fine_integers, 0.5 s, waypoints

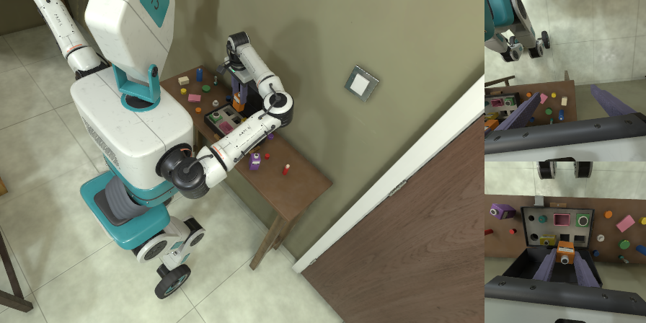R 499 13 165, 16 -3 -99, 16 99 0, 43. L 341 389 262, 0 0 -100, 0 100 0, 128. Base. Camera -204 -559 980, 48 33 -81, 71 -69 14
49859,1338,16547,2392,29657,-261,4290,34120,38939,26205,-29,31402,29,12800,0,0,0

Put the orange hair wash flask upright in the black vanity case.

50325,6719,11503,755,29683,-16,3290,34121,38928,26182,-30,31403,2,12800,-2,-1,-1
